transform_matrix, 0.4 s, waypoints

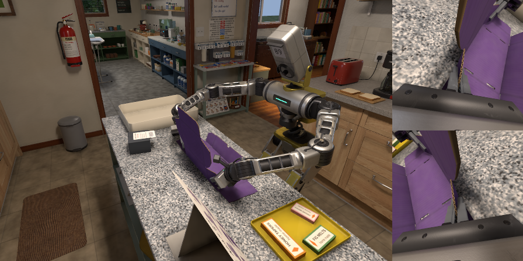R 602 -144 874, 17 72 -67, 92 -35 -15, 2. L 606 151 872, 15 -73 -67, -93 -33 15, 2. Base. Camera 1037 826 1529, -41 -78 -47, -89 46 -1
right matrix: 0.348 0.923 0.165 0.602 0.592 -0.353 0.725 -0.144 0.727 -0.155 -0.669 0.874; gripper: 0.002
left matrix: 0.334 -0.931 0.149 0.606 -0.597 -0.331 -0.731 0.151 0.730 0.155 -0.666 0.872; gripper: 0.002
base: 0.000 0.000 0.000

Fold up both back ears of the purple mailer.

right matrix: 0.387 0.912 0.134 0.603 0.571 -0.352 0.741 -0.137 0.723 -0.211 -0.657 0.875; gripper: 0.000
left matrix: 0.375 -0.920 0.118 0.606 -0.582 -0.332 -0.742 0.143 0.722 0.210 -0.660 0.875; gripper: 0.000
